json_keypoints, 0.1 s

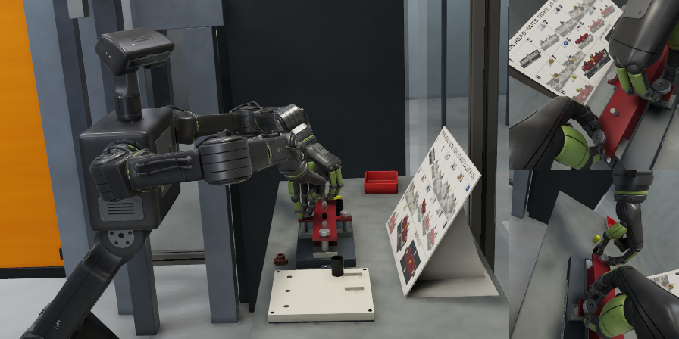R 435 3 89, 0 1 -100, 43 90 1, 17, tips 14 32 124, 24 64 125, 6 63 125, -10 40 63, -21 39 56. L 486 130 90, 0 1 -100, -88 47 1, 17, tips 15 -30 124, 24 -64 126, 6 -61 125, -10 -40 65, -22 -39 58. Base. Camera 525 -1689 703, -12 95 -28, 99 10 -7
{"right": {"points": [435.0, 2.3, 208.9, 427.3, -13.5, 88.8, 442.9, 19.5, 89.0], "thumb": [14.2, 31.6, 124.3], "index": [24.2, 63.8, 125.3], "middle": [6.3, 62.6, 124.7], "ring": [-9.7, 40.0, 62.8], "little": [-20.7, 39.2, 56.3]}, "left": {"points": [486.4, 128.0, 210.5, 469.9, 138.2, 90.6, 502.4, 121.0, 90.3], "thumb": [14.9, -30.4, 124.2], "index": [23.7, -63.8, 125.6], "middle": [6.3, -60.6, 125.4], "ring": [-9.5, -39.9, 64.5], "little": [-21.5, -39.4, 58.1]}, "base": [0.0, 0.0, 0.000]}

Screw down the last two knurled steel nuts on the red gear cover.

{"right": {"points": [434.6, 3.3, 209.0, 427.3, -4.2, 88.9, 442.3, 11.8, 89.0], "thumb": [17.2, 48.6, 119.3], "index": [22.2, 55.8, 123.3], "middle": [6.1, 57.0, 122.7], "ring": [-9.7, 40.0, 60.5], "little": [-19.8, 38.9, 54.0]}, "left": {"points": [487.2, 128.6, 209.3, 479.0, 137.2, 89.4, 493.7, 122.0, 89.2], "thumb": [15.9, -48.4, 119.2], "index": [22.7, -52.8, 122.6], "middle": [5.3, -50.6, 121.4], "ring": [-9.5, -39.9, 61.5], "little": [-20.4, -39.3, 56.2]}}
